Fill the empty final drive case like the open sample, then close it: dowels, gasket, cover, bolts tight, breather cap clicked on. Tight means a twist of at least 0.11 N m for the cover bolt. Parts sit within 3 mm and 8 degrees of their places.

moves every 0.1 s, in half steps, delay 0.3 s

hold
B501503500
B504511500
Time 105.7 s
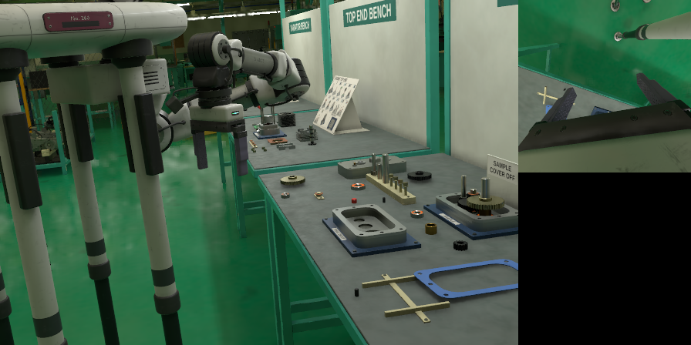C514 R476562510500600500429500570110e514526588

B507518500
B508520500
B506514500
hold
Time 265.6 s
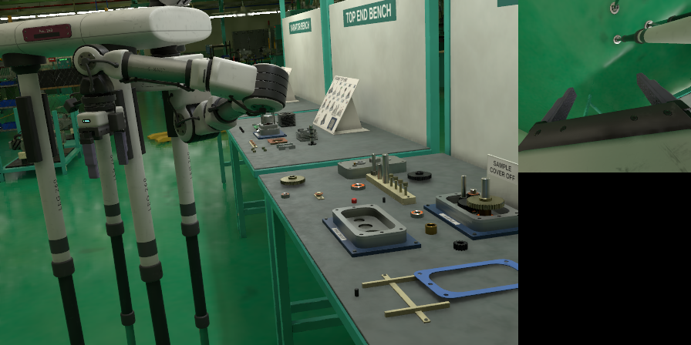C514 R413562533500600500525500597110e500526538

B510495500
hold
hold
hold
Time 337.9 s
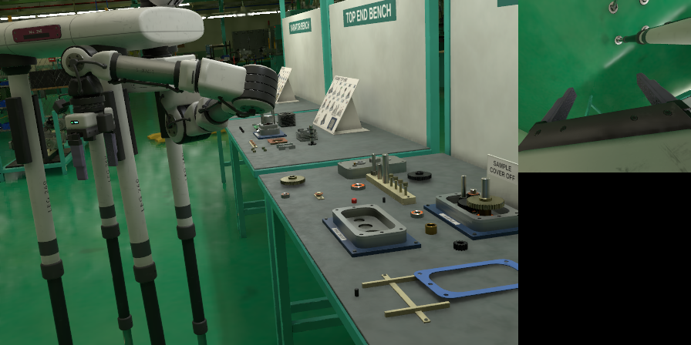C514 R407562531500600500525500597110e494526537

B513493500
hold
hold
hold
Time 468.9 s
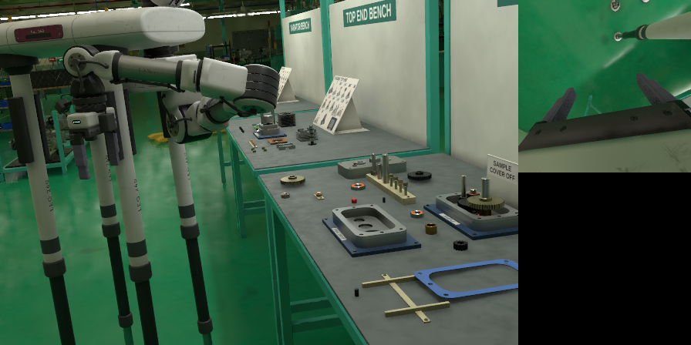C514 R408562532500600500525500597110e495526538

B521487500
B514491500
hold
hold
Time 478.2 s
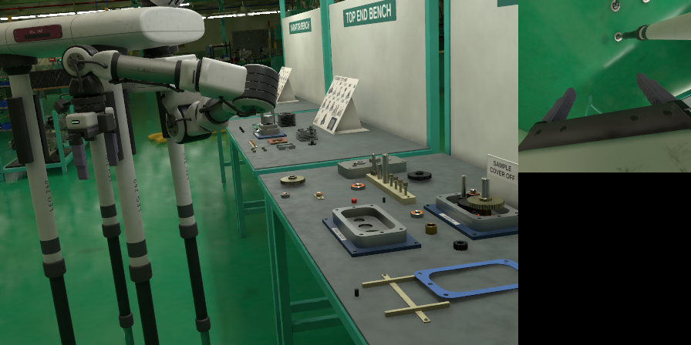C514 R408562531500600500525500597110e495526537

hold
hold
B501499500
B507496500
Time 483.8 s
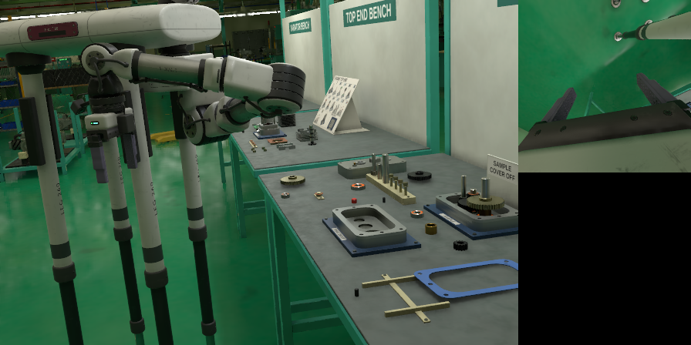C514 R421562521500600500525500597110e508526526

hold
hold
hold
hold
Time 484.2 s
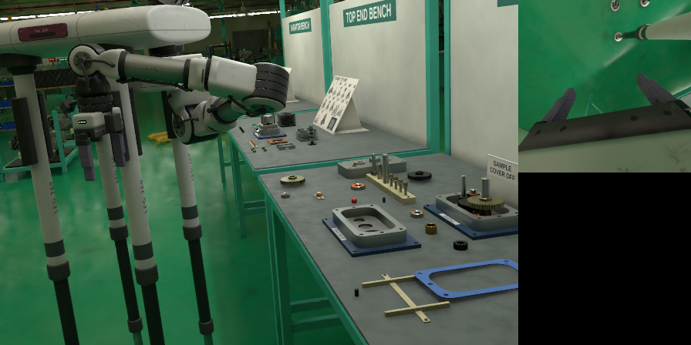C514 R413562527501600500525500597110e500526532

hold
hold
hold
B495503500
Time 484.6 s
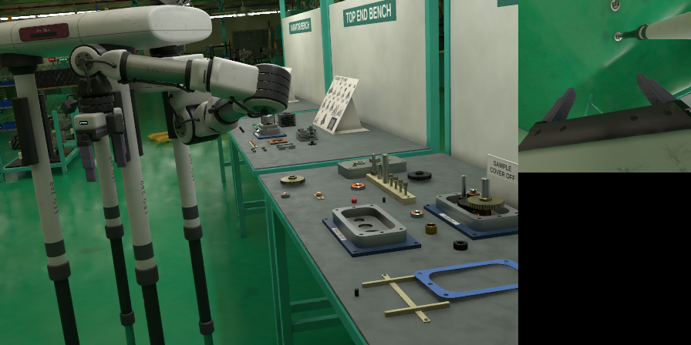C514 R414562526500600500525500597110e501526531

B485508500
B479511500
B483509500
hold
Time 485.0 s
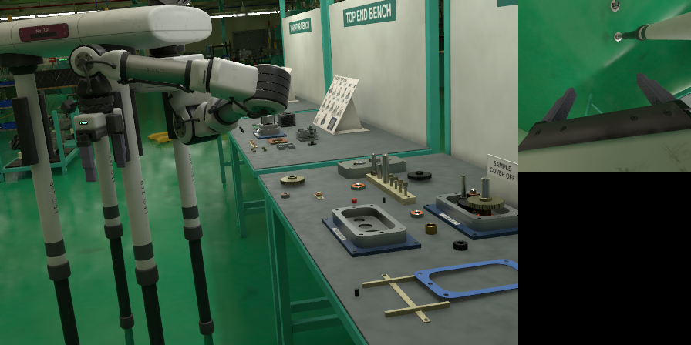C514 R412562527500600500525500597110e499526533

hold
hold
hold
hold
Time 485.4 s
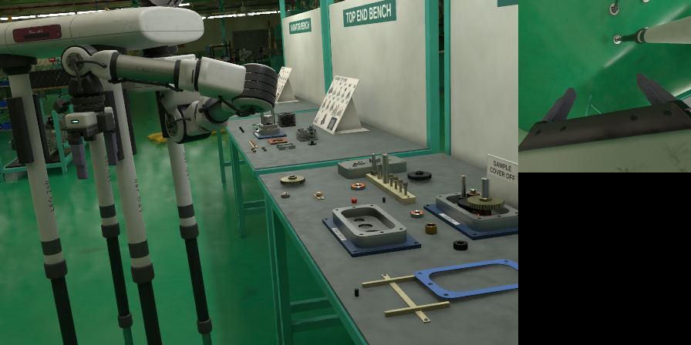C514 R408562531500600500525500597110e495526537

hold
hold
hold
hold
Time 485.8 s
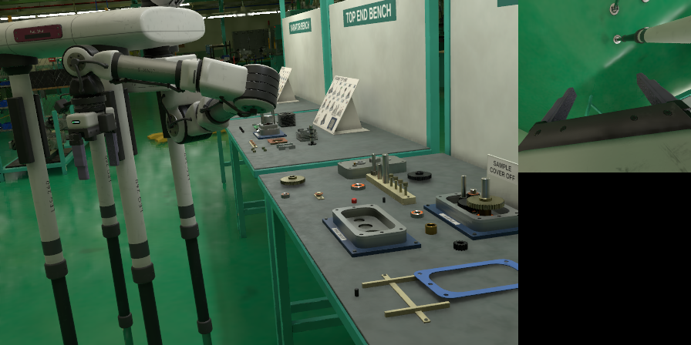C514 R408562531500600500525500597110e495526537

B506496500
B516490500
B521487500
B516490500
hold
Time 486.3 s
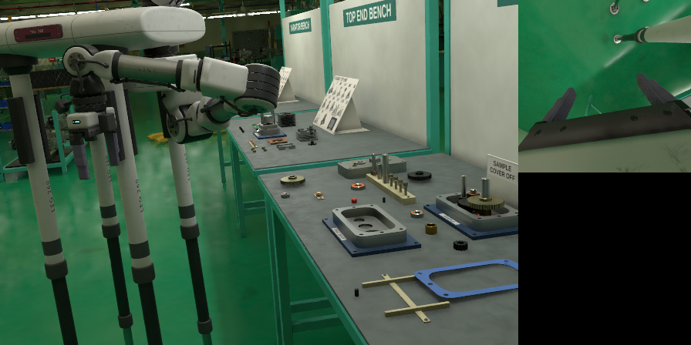C514 R409562530501600500525500597110e496526536

hold
hold
hold
hold
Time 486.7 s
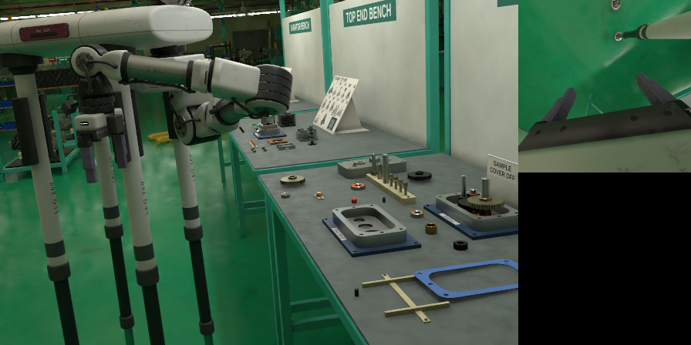C514 R414562525500600500525500597110e501526530

hold
hold
B494504500
B484509500
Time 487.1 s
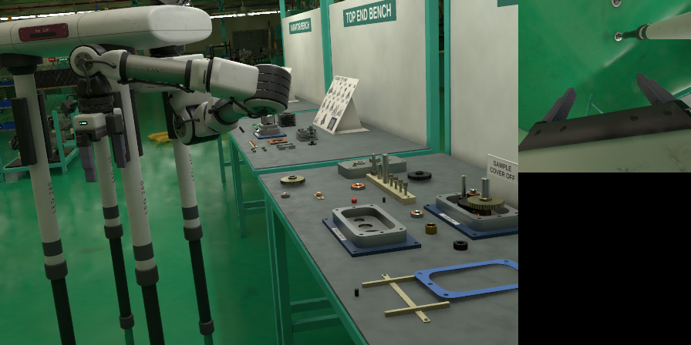C514 R413562525500600500525500597110e501526531

B478512500
B482510500
hold
hold
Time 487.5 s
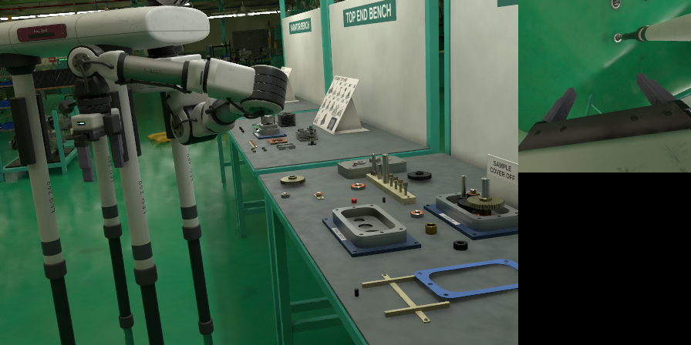C514 R409562530500600500525500597110e496526535

hold
hold
hold
hold
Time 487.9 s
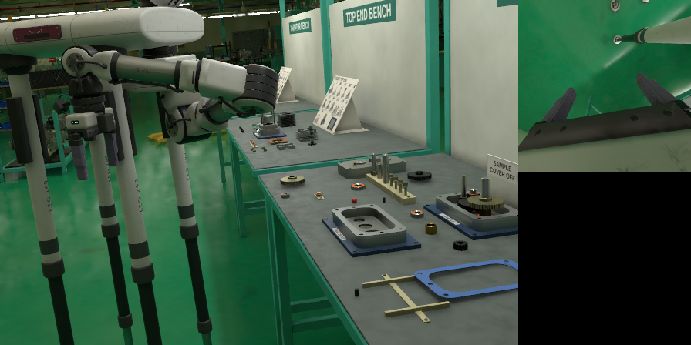C514 R408562531500600500525500597110e494526537

hold
B503499500
B511496500
B520493500
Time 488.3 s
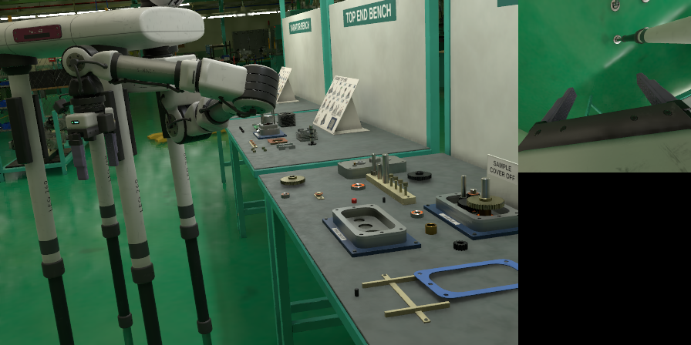C514 R408562531500600500525500597110e495526537

B521493500
hold
hold
hold
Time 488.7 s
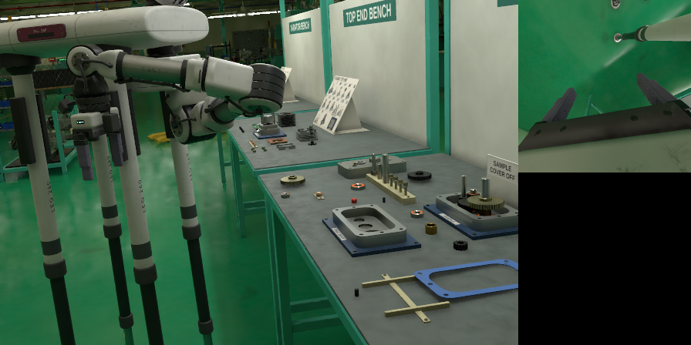C514 R412562528500600500525500597110e498526534

hold
hold
hold
hold
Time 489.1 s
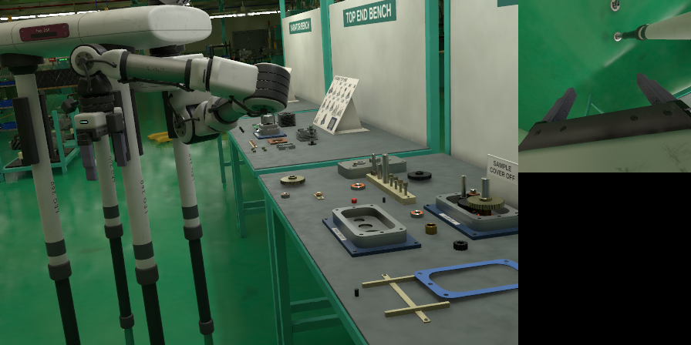C514 R414562527500600500525500597110e501526532

hold
hold
B504498500
B513493500
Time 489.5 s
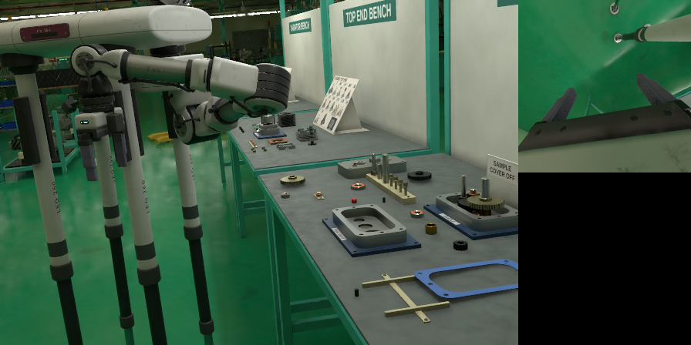C514 R414562527500600500525500597110e501526532

B522489500
B523489500
B513494500
hold
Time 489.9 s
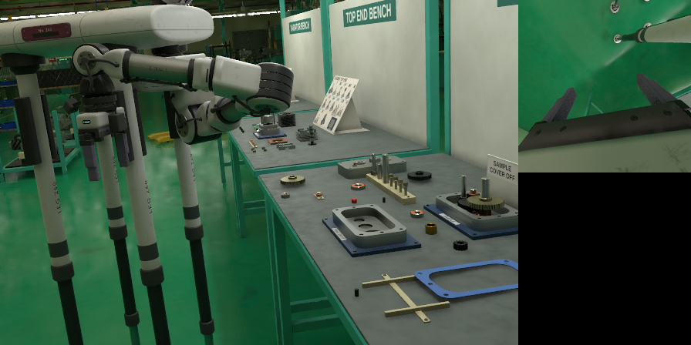C514 R418562523500600500525500597110e505526529

hold
hold
hold
hold
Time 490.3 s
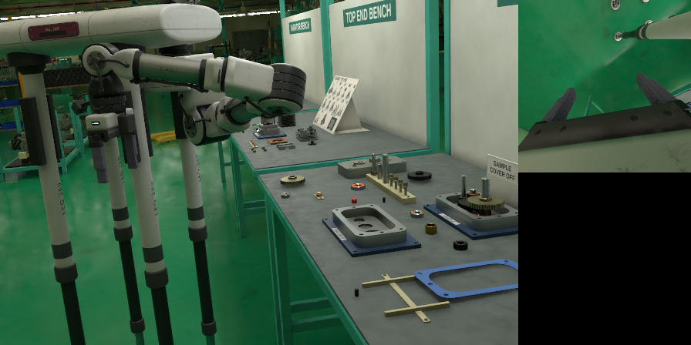C514 R420562521500600500525500597110e508526526

hold
hold
hold
B497501500
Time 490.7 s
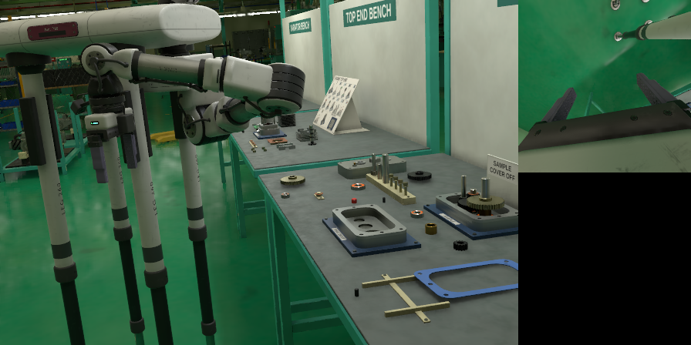C514 R420562521500600500525500597110e508526526

B488504500
B480508500
B480508500
B489505500
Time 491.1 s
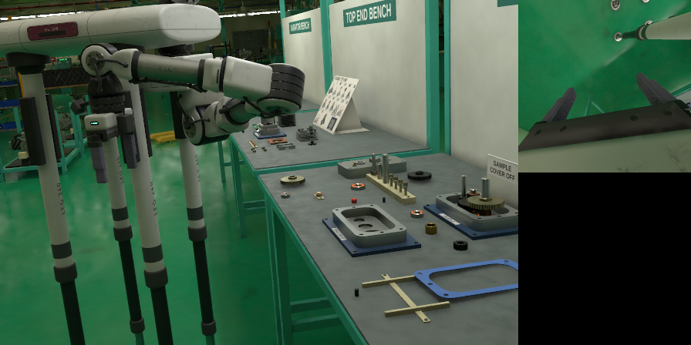C514 R420562521500600500525500597110e507526527

hold
hold
hold
hold
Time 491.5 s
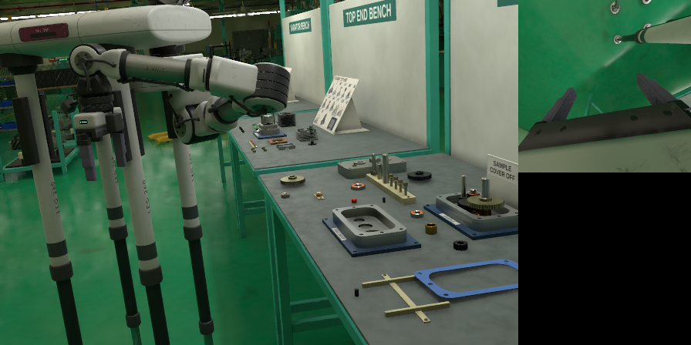C514 R414562526501600500525500597110e501526531

hold
hold
B499501500
B493504500
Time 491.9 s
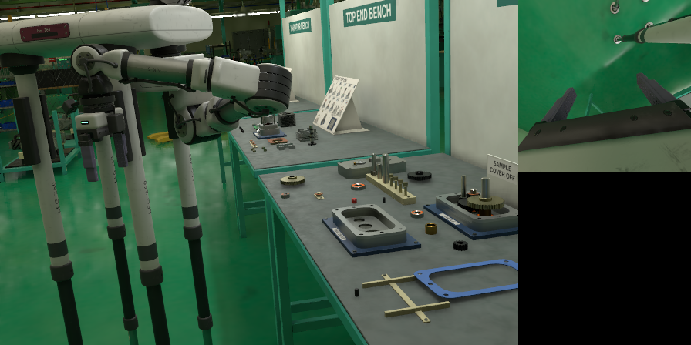C514 R414562526500600500525500597110e502526531

B483510500
B478513500
B483510500
hold
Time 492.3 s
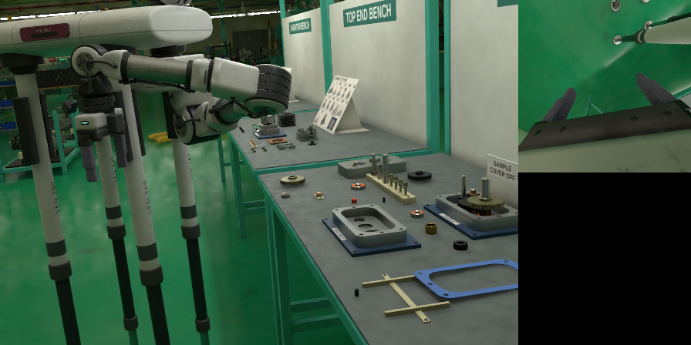C514 R413562527500600500525500597110e501526532

hold
hold
hold
hold
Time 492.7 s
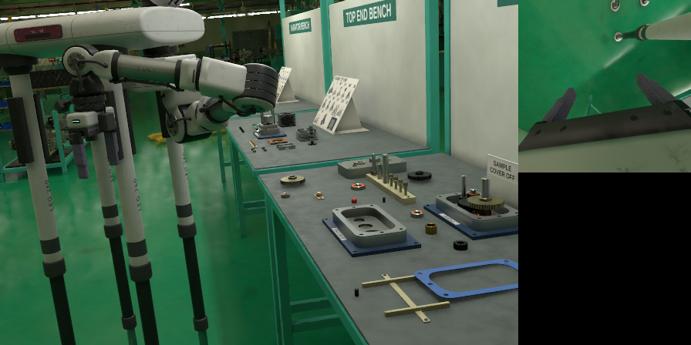C514 R408562532500600500525500597110e495526537

hold
hold
hold
hold
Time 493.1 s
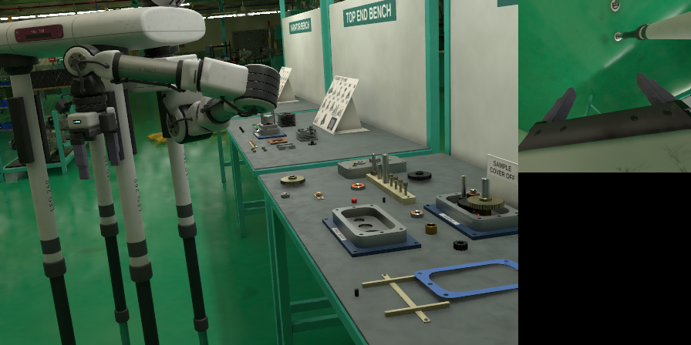C514 R408562532500600500525500597110e496526537

B492503500
B482507500
B476510500
B482508500
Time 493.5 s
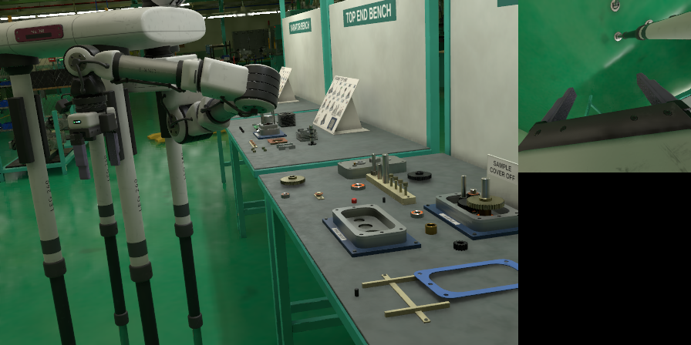C514 R408562532500600500525500597110e496526537

hold
hold
hold
hold
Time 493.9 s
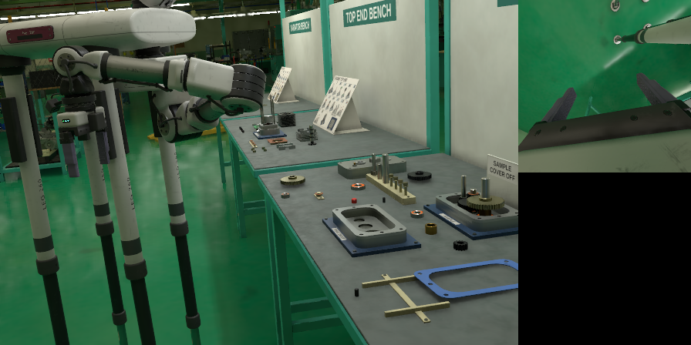C514 R400562538501600500525500597110e489526543

hold
hold
hold
hold
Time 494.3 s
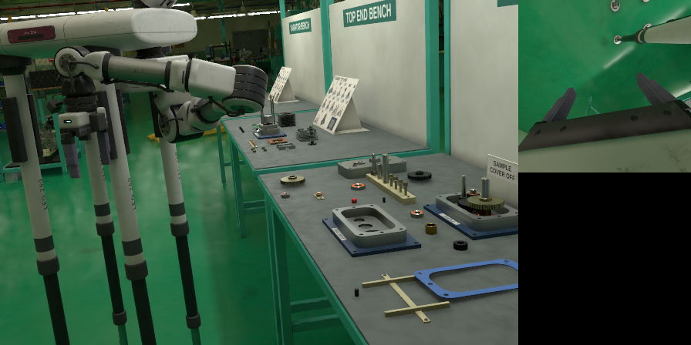C514 R401562537500600500525500597110e489526542

hold
B506496500
B516491500
B521488500
B516491500
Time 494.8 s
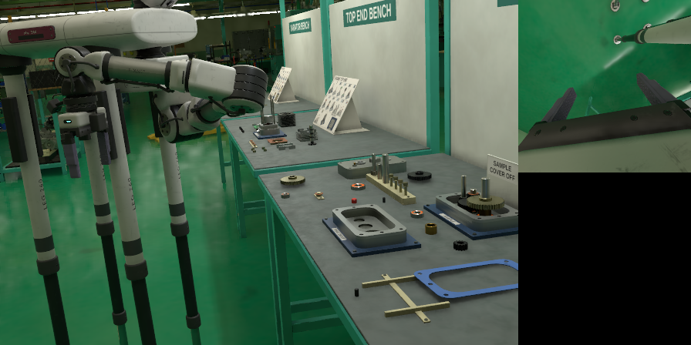C514 R402562537500600500525500597110e489526542

hold
hold
hold
hold
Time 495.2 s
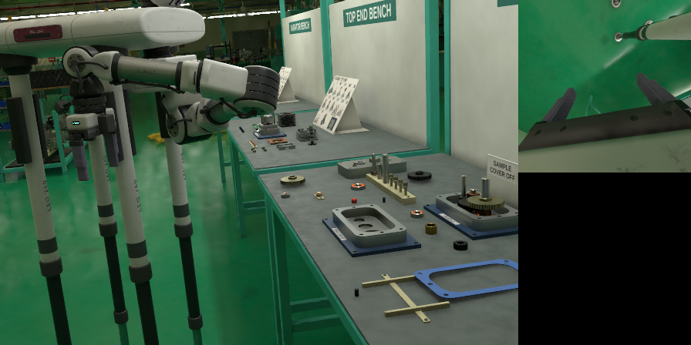C514 R408562531500600500525500597110e495526536

hold
hold
hold
hold
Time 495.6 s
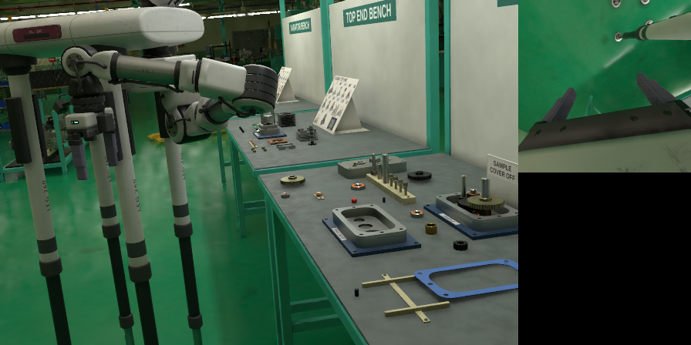C514 R407562531500600500525500597110e494526537

hold
B507496500
B517490500
B523487500
B518490500
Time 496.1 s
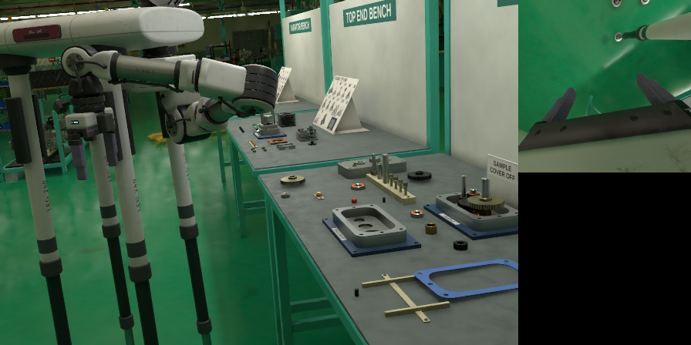C514 R407562531500600500525500597110e494526537

hold
hold
hold
hold
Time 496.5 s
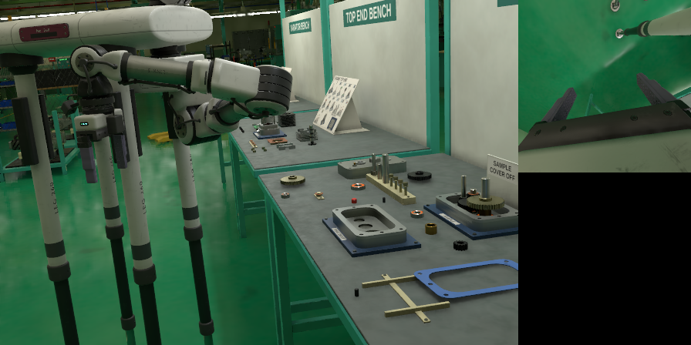C514 R414562524500600500525500597110e501526531

hold
hold
hold
B499505500
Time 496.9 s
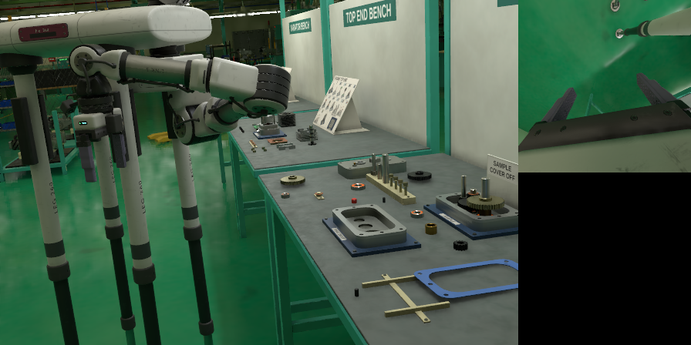C514 R414562525500600500525500597110e501526531

B496513500
B494519500
B495518500
B497511500
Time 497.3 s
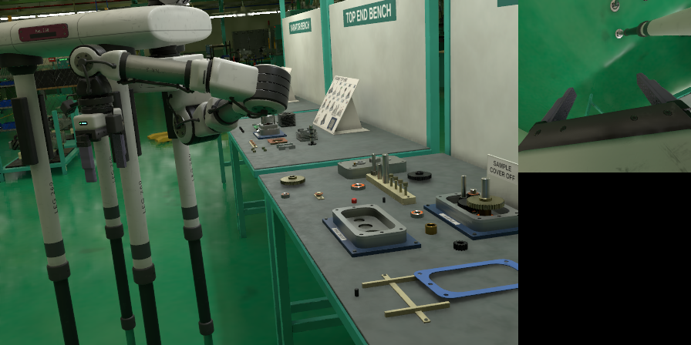C514 R413562526500600500525500597110e501526531

hold
hold
hold
hold
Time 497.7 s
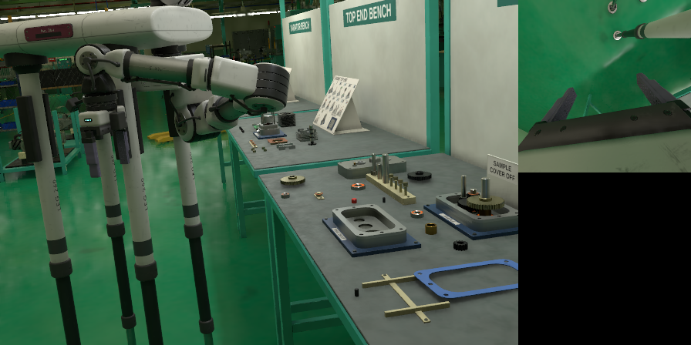C514 R413562534500600500525500597110e500526539

hold
hold
B502499500
B510497500
B519494500
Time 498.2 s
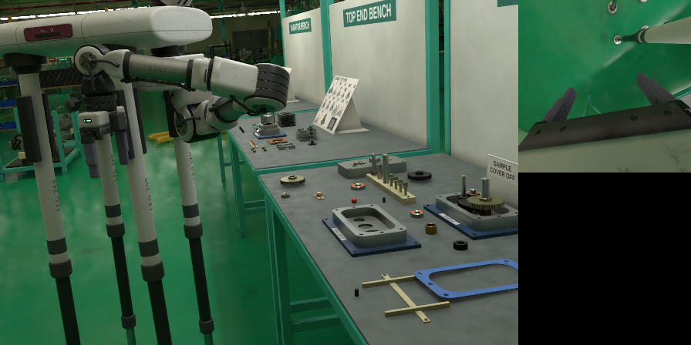C514 R413562533500600500525500597110e500526538

B522492500
B514495500
hold
hold
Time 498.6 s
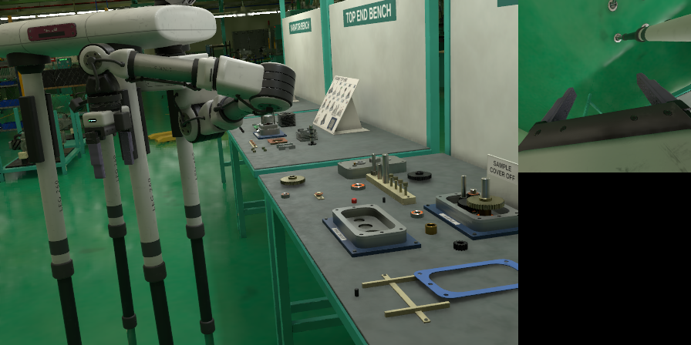C514 R418562530500600500525500597110e504526536

hold
hold
hold
hold
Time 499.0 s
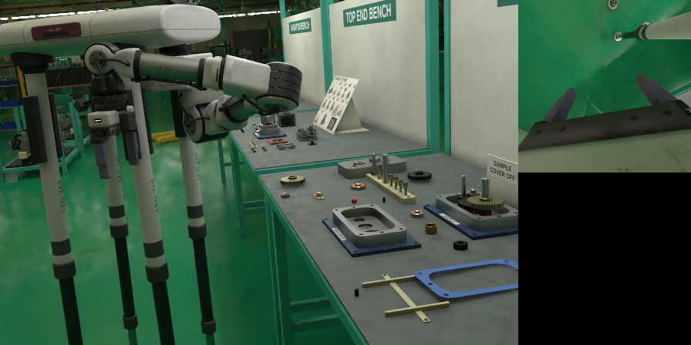C514 R420562529500600500525500597110e507526534

hold
hold
B498501500
B489503500
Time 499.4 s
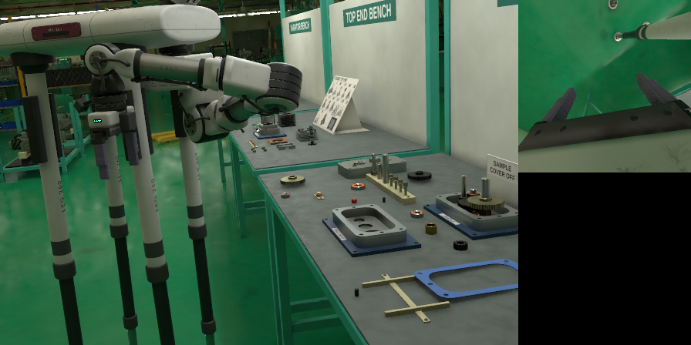C514 R420562529500600500525500597110e507526534

B480505500
B479506500
B487504500
hold
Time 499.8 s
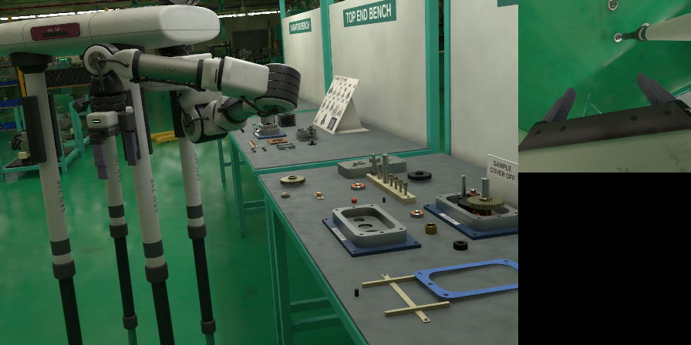C514 R418562530500600500525500597110e505526535

hold
hold
hold
hold
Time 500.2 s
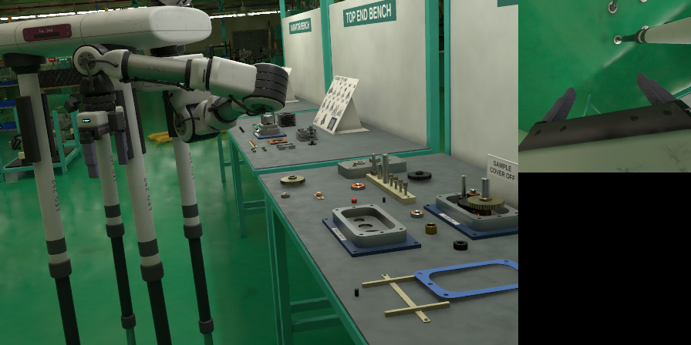C514 R413562532500600500525500597110e500526538

hold
hold
B506497500
B516492500
